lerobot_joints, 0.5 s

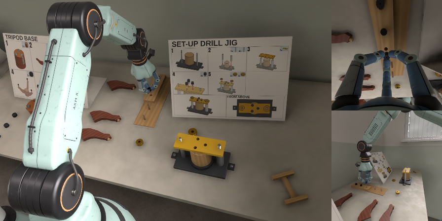R joints -5 46 85 -2 40 132, 558 53 64, 2 -1 -100, -58 -81 -1, 11, tips 0 -14 146, 12 6 147, -12 7 146. Torso joints 268. Base. Camera -183 -424 904, 57 33 -75, 31 -93 -17
{"j1.pos": -5.4, "j2.pos": 45.9, "j3.pos": 84.7, "j4.pos": -1.9, "j5.pos": 39.8, "j6.pos": 132.2, "grip.pos": 8, "thumb_x.pos": 0.0, "thumb_y.pos": -13.8, "thumb_z.pos": 146.1, "index_x.pos": 11.5, "index_y.pos": 6.3, "index_z.pos": 146.6, "middle_x.pos": -11.8, "middle_y.pos": 6.5, "middle_z.pos": 146.5, "t1.pos": 267.9, "forward.pos": 0.0, "left.pos": 0.0, "turn_left.pos": 0.0}

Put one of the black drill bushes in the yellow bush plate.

{"j1.pos": -0.5, "j2.pos": 24.8, "j3.pos": 110.4, "j4.pos": -1.8, "j5.pos": 20.9, "j6.pos": 145.5, "grip.pos": 0, "thumb_x.pos": 0.0, "thumb_y.pos": -6.3, "thumb_z.pos": 142.4, "index_x.pos": 0.5, "index_y.pos": 1.0, "index_z.pos": 140.6, "middle_x.pos": -1.0, "middle_y.pos": 1.3, "middle_z.pos": 140.7, "t1.pos": 267.9, "forward.pos": -0.1, "left.pos": -0.2, "turn_left.pos": 0.0}
